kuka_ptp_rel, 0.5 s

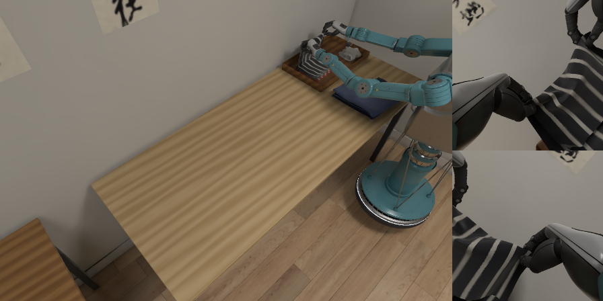R joints 74 -2 -33 33 -25 -11 53, 842 -87 177, 73 12 -67, 66 12 74, 0, tips 16 42 122, 22 54 124, 4 56 124. L joints 67 0 -25 40 -12 -11 33, 832 114 154, 73 -13 -68, -67 11 -74, 0, tips 16 -41 123, 21 -55 125, 5 -55 124. Torso joints 245. Base. Camera -96 1525 1223, 48 -40 -78, -66 -75 -2

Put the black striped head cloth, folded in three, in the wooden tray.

R: PTP_REL {A1 -7.14, A2 7.08, A3 -6.97, A4 17.86, A5 11.43, A6 -11.12, A7 -4.58}
L: PTP_REL {A1 -6.18, A2 4.12, A3 -4.23, A4 13.09, A5 5.68, A6 -9.24, A7 -1.54}
